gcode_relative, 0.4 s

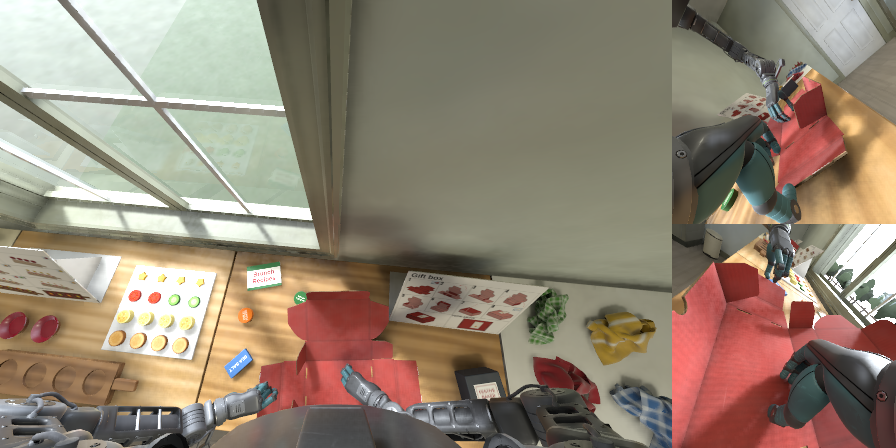R -12 -69 18, 5 -2 -100, 49 87 1, 43, tips 18 22 124, 21 80 126, 4 80 125, -12 81 121. L -30 235 51, 24 -30 -92, -9 94 -33, 32, tips 16 -14 109, 15 -80 111, 6 -43 74, -10 -40 66. Base. Head 0 69. Camera 216 0 963, 36 0 -93, 0 -100 0

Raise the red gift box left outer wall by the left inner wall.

T1 G91 G1 X0.0 Y0.0 Z0.0 A0.0 B0.0 C0.0 S52.5
T1 M100 (thumb) -2.8 -6.8 0.2
T2 G91 G1 X-0.1 Y13.2 Z-31.5 A9.7 B0.9 C0.3 S32.8
T2 M100 (thumb) -1.8 2.9 0.5
